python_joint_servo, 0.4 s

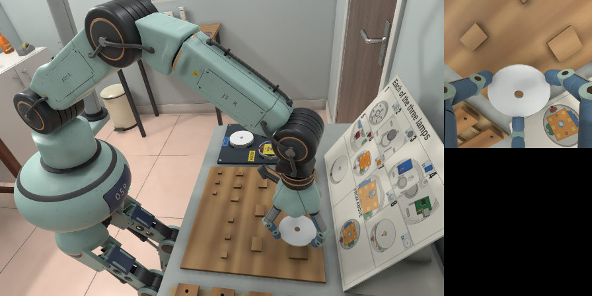R joints 13 47 70 2 54 -37, 589 -144 67, 0 0 -100, 92 39 0, 75, tips 0 -44 146, 39 23 146, -40 24 146. Torso joints 264. Base. Camera 584 -547 617, -25 75 -61, 97 20 -14
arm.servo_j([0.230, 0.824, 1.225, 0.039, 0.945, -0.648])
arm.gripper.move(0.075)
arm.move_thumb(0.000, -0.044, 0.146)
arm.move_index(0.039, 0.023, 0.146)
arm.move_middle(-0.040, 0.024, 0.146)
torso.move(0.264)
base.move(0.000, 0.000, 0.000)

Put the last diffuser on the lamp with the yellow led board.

arm.servo_j([0.061, 0.701, 1.434, 0.011, 0.860, -0.677])
arm.gripper.move(0.060)
arm.move_thumb(0.000, -0.032, 0.144)
arm.move_index(0.025, 0.015, 0.144)
arm.move_middle(-0.025, 0.015, 0.143)
